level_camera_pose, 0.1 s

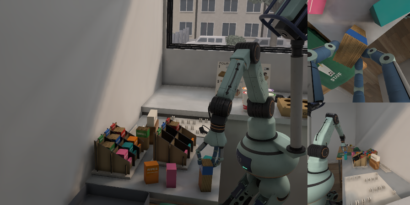R 252 626 1204, -9 100 0, 100 9 4, 35, tips 0 -49 147, 12 7 147, -12 7 146. Base. Camera 750, 0 29 96, 100 -1 0
R563657551491600500600509504035t500500500i500500500m500500500 B500500500

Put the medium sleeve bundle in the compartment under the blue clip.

R563656551491600500600509504020t500507500i499494498m501495498
